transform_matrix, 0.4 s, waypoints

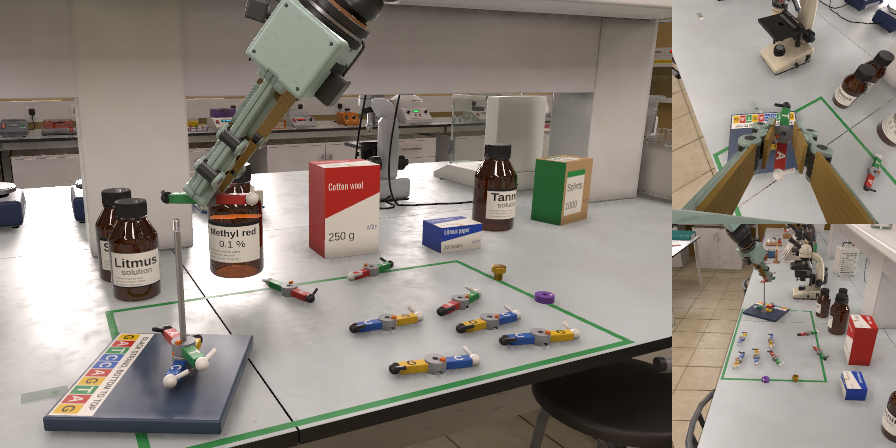R 911 -428 1161, 49 -38 -78, -63 -78 -2, 29. Base. Camera 1090 321 1296, -41 -88 -24, -91 42 1
matrix: 0.603 -0.627 0.494 0.911 -0.497 -0.779 -0.382 -0.428 0.624 -0.015 -0.782 1.161; gripper: 0.029
base: 0.000 0.000 0.000

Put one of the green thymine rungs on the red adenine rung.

matrix: 0.537 -0.701 0.468 0.956 -0.532 -0.713 -0.458 -0.406 0.655 -0.003 -0.756 1.164; gripper: 0.000
